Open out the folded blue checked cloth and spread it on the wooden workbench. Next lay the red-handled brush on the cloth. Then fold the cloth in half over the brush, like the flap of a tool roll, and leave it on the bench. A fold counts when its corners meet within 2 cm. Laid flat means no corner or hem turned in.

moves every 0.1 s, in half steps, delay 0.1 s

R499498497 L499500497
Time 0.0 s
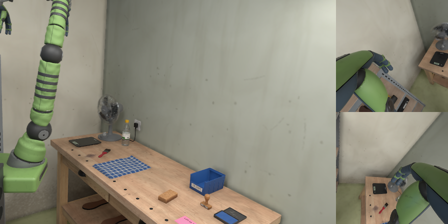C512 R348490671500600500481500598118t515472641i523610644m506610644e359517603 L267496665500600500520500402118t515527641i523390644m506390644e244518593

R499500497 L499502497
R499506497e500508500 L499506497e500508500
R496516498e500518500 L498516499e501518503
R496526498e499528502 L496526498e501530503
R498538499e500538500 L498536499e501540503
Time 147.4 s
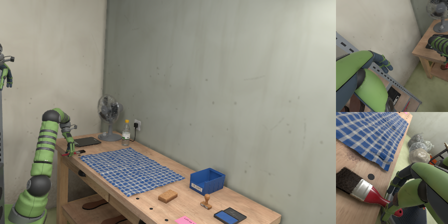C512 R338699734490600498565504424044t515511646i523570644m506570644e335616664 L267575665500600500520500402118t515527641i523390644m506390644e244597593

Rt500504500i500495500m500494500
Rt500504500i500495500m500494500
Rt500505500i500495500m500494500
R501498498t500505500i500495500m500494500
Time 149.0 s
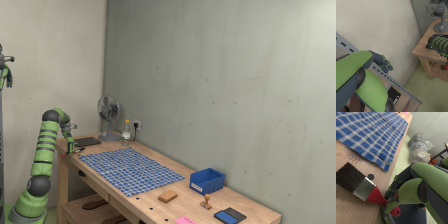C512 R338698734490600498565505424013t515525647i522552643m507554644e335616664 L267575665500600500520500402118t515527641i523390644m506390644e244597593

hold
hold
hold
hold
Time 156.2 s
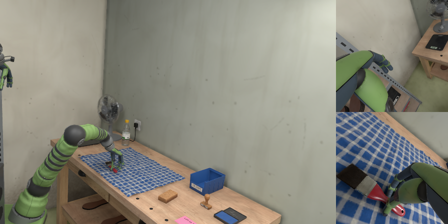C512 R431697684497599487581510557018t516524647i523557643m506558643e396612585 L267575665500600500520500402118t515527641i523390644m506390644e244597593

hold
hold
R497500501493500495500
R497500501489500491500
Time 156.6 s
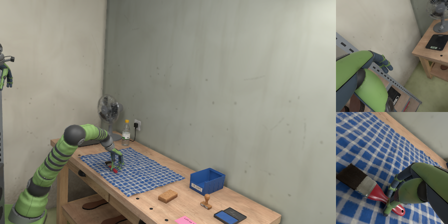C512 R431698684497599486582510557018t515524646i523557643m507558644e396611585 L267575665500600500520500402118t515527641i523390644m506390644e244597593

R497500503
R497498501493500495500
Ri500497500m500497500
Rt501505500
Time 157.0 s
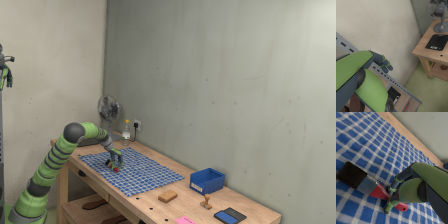C512 R431698684500598482582510557010t515529647i522553642m507555643e394610589 L267575665500600500520500402118t515527641i523390644m506390644e244597593

Rt501506500i500496500m499496499
Ri500496499
Rt500504500i500498499m500498499
Rt500496500i500505500m500505500
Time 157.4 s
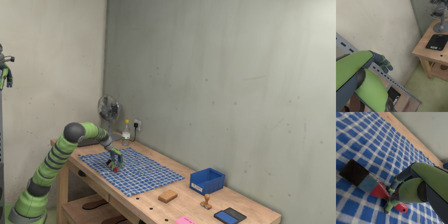C512 R431698684501598481582510557008t515530647i523552643m506554643e394610589 L267575665500600500520500402118t515527641i523390644m506390644e244597593

Rt500486500i501513501m500512500
Rt500484500i501514501m500512500
Rt500487500i500512501m500509501
Ri499510501
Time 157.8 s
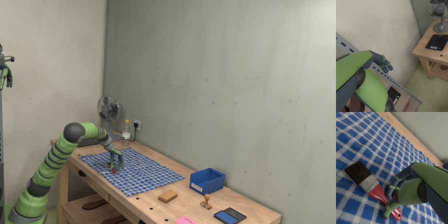C512 R431697684501598482582510557035t515515647i523564643m506567644e394610589 L267575665500600500520500402118t515527641i523390644m506390644e244597593

Rt500498500i499508501m500502500
Ri500507501
hold
Ri501505501
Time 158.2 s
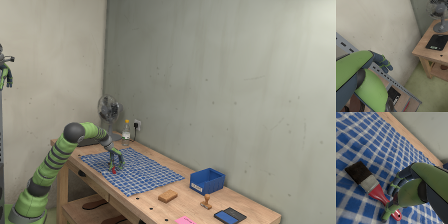C512 R431697684501598482582510557040t515513647i522569643m506569644e394610588 L267575665500600500520500402118t515527641i523390644m506390644e244597593

R499484497503506499500
R499454497505514498500
R508428497511526496500i501502501e501506478
R521414496513534495500i500497500e499504482
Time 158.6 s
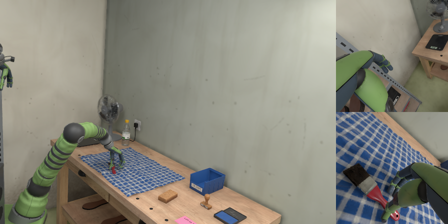C512 R431692684500599484585508552043t515513647i523573644m506569644e394610587 L267575665500600500520500402118t515527641i523390644m506390644e244597593

R550426496516540494500i500496500
R582450497518542495500
R607474499518544495500i500498500
R623490500518544495500
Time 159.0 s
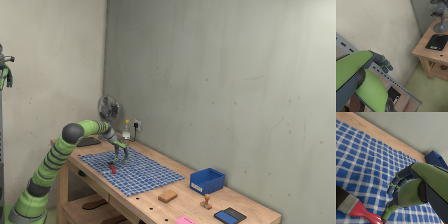C512 R442683684500600494595502531041t515513647i523569644m506569644e393609587 L267575665500600500520500402118t515527641i523390644m506390644e244597593

R629496500518544493500e486482562
R630498498518544493500e486484572
R630498498518544493500e480482590
R631500501517542492500e467482614
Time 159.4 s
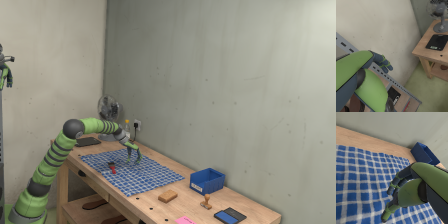C512 R464683685503600503600497506040t515513647i523568644m506569644e390606598 L267575665500600500520500402118t515527641i523390644m506390644e244597593

R627498499517542492500
R623496500517540492500
R616494499517540492500
R616494501517538492500e473534676
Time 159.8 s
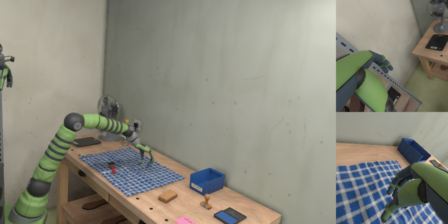C512 R484683685507599511598495482040t515513647i523568644m506569644e382605624 L267575665500600500520500402118t515527641i523390644m506390644e244597593

R616496501515538491500
R619500502517538492500
R624502502517540492500
R626508501518542493500
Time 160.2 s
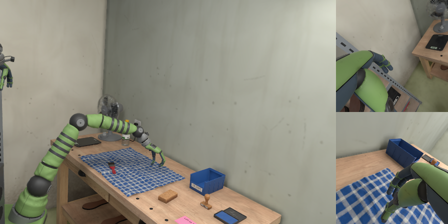C512 R504682686514597517592494461040t515513647i523568644m506569644e386615646 L267575665500600500520500402118t515527641i523390644m506390644e244597593

R626514501518544493500
R624522500518544493500
R623530500518544493500
R614534500517540492500
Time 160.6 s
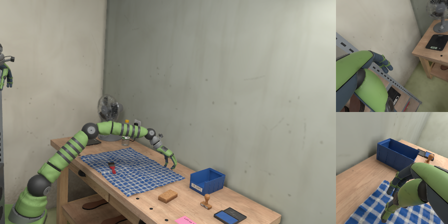C512 R526685687522595522579496439040t515513647i523568644m506569644e401633657 L267575665500600500520500402118t515527641i523390644m506390644e244597593

R599534498514534493500
R566524499511524496500
hold
hold
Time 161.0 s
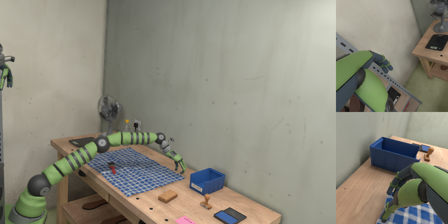C512 R539691687528593524568498426040t515513647i523568644m506569644e415650657 L267575665500600500520500402118t515527641i523390644m506390644e244597593

hold
hold
hold
R499516497498500504500
R500534496497500507500
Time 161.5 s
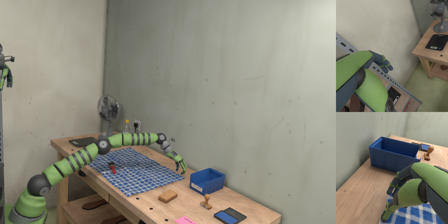C512 R539691687528593524567499426040t515513647i523568644m506569644e416650657 L267575665500600500520500402118t515527641i523390644m506390644e244597593

R500544496495500511500
R501538494496500509500
R499524497
hold
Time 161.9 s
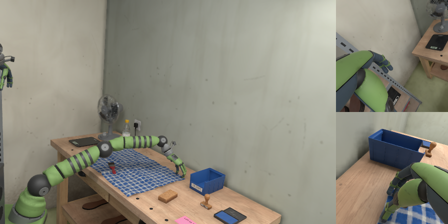C512 R540697686524595522567500426040t515513647i523568644m506568643e419655657 L267575665500600500520500402118t515527641i523390644m506390644e244597593

hold
hold
Rt500502500i500496500m500498501
Rt500504500i500494500m500496501
Ri500494500
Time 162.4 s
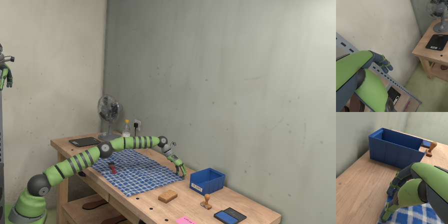C512 R540698686524595522568500426039t515513647i523566644m506567643e419656657 L267575665500600500520500402118t515527641i523390644m506390644e244597593

Rt500504500i500494499m500495500
R496504498t500505500i500494499m500495500
Ri500495500
Rt500505500i500496500m500496501
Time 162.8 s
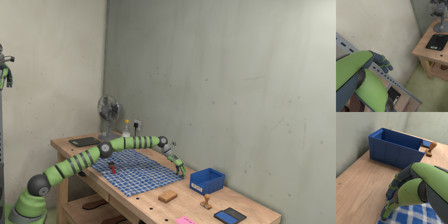C512 R539698686523595522568500426027t515518647i523558643m506561643e419655657 L267575665500600500520500402118t515527641i523390644m506390644e244597593

Rt499505500i500496500m500496501
Rt499505500i500495500m500496501
Rt499505500i500495500m500496501
Rt500505500i500495500m500496501
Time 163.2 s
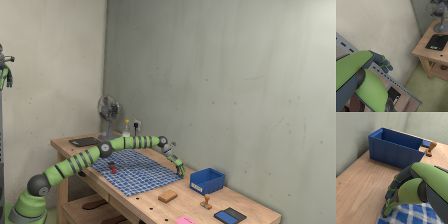C512 R539698686523595522568500426017t515522647i523553644m506556643e419655657 L267575665500600500520500402118t515527641i523390644m506390644e244597593

Rt500505500i500495500m500496501
Rt500505500i500495500m500496501
Rt500505500i500495500m500496501
Rt500505500i500495500m500496501
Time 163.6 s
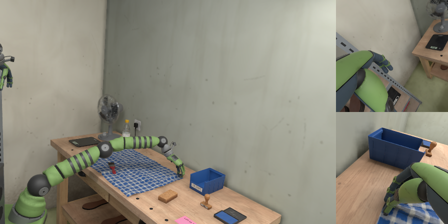C512 R539698686523595522568500426006t515527646i523546644m506550643e419655657 L267575665500600500520500402118t515527641i523390644m506390644e244597593

Rt500505500i500495500m500496501
Rm500495500
Rt500503500i499497499m500499500
Rt500511500i497493497m499497499
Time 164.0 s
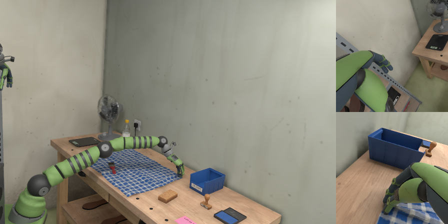C512 R539698686523595522567500426002t515527646i524543645m507546643e419655657 L267575665500600500520500402118t515527641i523390644m506390644e244597593

Rt501519499i496489494m499496497
Rt501521498i496488493m499495497
Ri496489494
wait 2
R488482488
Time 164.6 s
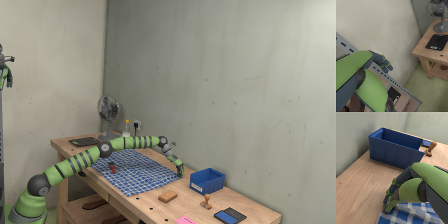C512 R539698686523595522568501426001t514529646i523542644m506546643e419655657 L267575665500600500520500402118t515527641i523390644m506390644e244597593

R475460478
R464438469
R459428464
R469446471
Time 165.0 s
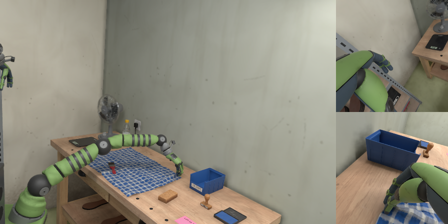C512 R536692683523595522568501426001t514529646i523542644m506547643e413645657 L267575665500600500520500402118t515527641i523390644m506390644e244597593

R481468483
hold
hold
hold
